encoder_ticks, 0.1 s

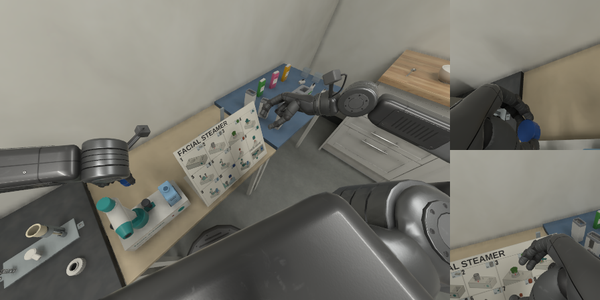R joints 108 108 -107 132 97 -39 46, 344 -305 345, 12 70 -71, 98 -17 0, 44, tips 15 17 125, 24 76 126, 7 76 125, -10 40 66, -21 39 59. L joints 101 37 -110 133 64 -103 139, 361 177 256, 0 1 -100, -72 -69 0, 25, tips 15 -25 124, 23 -64 125, 6 -66 126, -10 -43 56, -22 -42 51. Torso joints 366. Base. Head -23 54. Camera 59 -30 688, 53 -23 -81, -39 -92 0
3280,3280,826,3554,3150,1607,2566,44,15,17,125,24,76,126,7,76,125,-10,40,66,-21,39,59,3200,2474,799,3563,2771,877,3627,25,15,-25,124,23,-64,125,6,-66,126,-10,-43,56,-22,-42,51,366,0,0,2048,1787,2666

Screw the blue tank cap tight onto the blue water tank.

3278,3280,822,3554,3148,1611,2564,45,15,17,125,24,77,126,6,77,125,-10,40,66,-21,39,59,3194,2432,775,3598,2696,936,3553,10,16,-43,120,22,-55,123,6,-58,123,-11,-42,56,-21,-41,52,368,0,0,2048,1787,2665
